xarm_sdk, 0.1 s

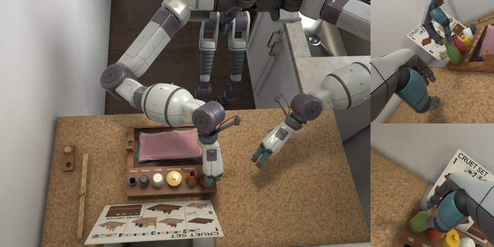R 777 -161 165, 1 1 -100, 100 2 1, 17, tips 21 38 153, 31 75 155, 5 76 154. L 709 41 132, 23 -19 -95, -72 62 -30, 40, tips 21 -28 153, 30 -88 155, 6 -88 154. Base. Camera 1051 -296 1214, -41 4 -91, 2 100 3
right.set_servo_cartesian([777.2, -160.7, 164.7, 179.2, -0.7, 91.0])
right.set_gripper_position(119)
right.move_thumb(20.9, 38.5, 152.8)
right.move_index(31.3, 74.7, 154.9)
right.move_middle(5.4, 76.4, 154.2)
left.set_servo_cartesian([709.3, 40.6, 131.7, -162.4, 0.4, -130.6])
left.set_gripper_position(283)
left.move_thumb(21.0, -28.2, 153.0)
left.move_index(29.8, -88.2, 154.7)
left.move_middle(6.0, -88.1, 154.1)
base.move(0.0, 0.0, 0.0)

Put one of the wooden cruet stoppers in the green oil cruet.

right.set_servo_cartesian([777.4, -160.7, 163.6, 179.4, -0.8, 91.0])
right.set_gripper_position(122)
right.move_thumb(21.0, 37.5, 152.8)
right.move_index(31.3, 74.6, 153.9)
right.move_middle(5.4, 77.4, 154.2)
left.set_servo_cartesian([709.5, 40.5, 131.5, -162.4, 0.4, -130.6])
left.set_gripper_position(284)
left.move_thumb(21.2, -28.5, 153.0)
left.move_index(29.7, -87.4, 154.7)
left.move_middle(6.0, -87.8, 154.1)
base.move(0.1, 0.0, 0.0)
